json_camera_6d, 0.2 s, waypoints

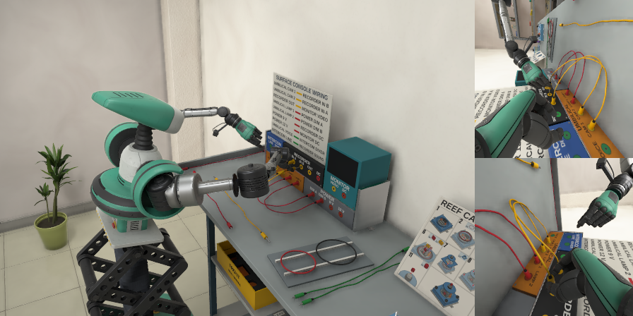R 230 48 1798, 64 47 60, -48 -37 80, 2, tips 15 36 124, 15 60 126, 7 45 62, -10 43 56, -22 42 51. L 100 -64 1929, 69 50 53, -36 -40 84, 13, tips 15 -27 124, 15 -66 126, 6 -43 74, -10 -40 66, -21 -39 59. Base. Camera 948, 0 -90 -43
{"right": {"position": [0.230, 0.048, 1.798], "rotation": [-0.597, 0.802, 0.011, -0.479, -0.368, 0.797], "gripper": 0.002, "thumb": [0.015, 0.036, 0.124], "index": [0.015, 0.060, 0.126], "middle": [0.007, 0.045, 0.062], "ring": [-0.010, 0.043, 0.056], "little": [-0.022, 0.042, 0.051]}, "left": {"position": [0.100, -0.064, 1.929], "rotation": [-0.632, 0.769, 0.099, -0.360, -0.404, 0.841], "gripper": 0.013, "thumb": [0.015, -0.027, 0.124], "index": [0.015, -0.066, 0.126], "middle": [0.006, -0.043, 0.074], "ring": [-0.010, -0.040, 0.066], "little": [-0.021, -0.039, 0.059]}, "base": [0.000, 0.000, 0.000]}

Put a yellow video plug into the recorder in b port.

{"right": {"position": [0.231, 0.048, 1.800], "rotation": [-0.610, 0.793, 0.004, -0.479, -0.372, 0.795], "gripper": 0.000, "thumb": [0.015, 0.045, 0.122], "index": [0.017, 0.051, 0.123], "middle": [0.007, 0.045, 0.062], "ring": [-0.010, 0.043, 0.056], "little": [-0.021, 0.041, 0.052]}, "left": {"position": [0.100, -0.064, 1.929], "rotation": [-0.632, 0.768, 0.099, -0.360, -0.404, 0.841], "gripper": 0.013, "thumb": [0.015, -0.027, 0.124], "index": [0.015, -0.066, 0.126], "middle": [0.006, -0.043, 0.074], "ring": [-0.010, -0.040, 0.066], "little": [-0.022, -0.039, 0.059]}, "base": [0.000, 0.000, 0.000]}
